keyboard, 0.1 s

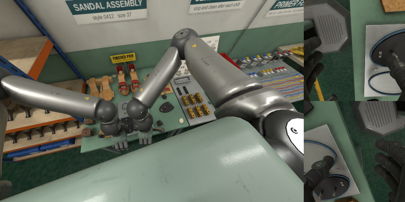R -33 620 149, 0 100 1, -1 1 -100, 64, tips 0 -42 145, 23 40 147, 0 40 146, -23 40 147. L -163 622 132, -1 100 0, -12 -1 99, 99, tips 0 59 145, 23 -57 147, 0 -57 147, -23 -57 147. Base. Head -19 58. Camera 704, 0 85 53, 100 0 0

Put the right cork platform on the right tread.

-
